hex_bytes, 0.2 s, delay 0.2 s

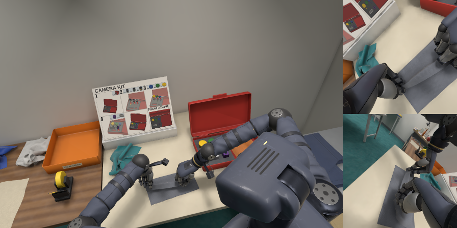R 4 940 594, -3 100 0, -99 -3 -14, 0, tips 16 47 121, 21 60 125, 4 61 125, -13 55 122, -27 57 109. L -164 937 589, 5 94 -33, 13 -34 -93, 0, tips 15 -37 125, 21 -51 126, 3 -49 127, -13 -47 122, -28 -49 109. Base. Camera 977, -4 64 76, 100 7 0

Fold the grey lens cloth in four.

800800800800800800FFF80080080080080080080080080080080080080080080080780B806800800800FFF800800800800800800800800800800800800800800800800800800
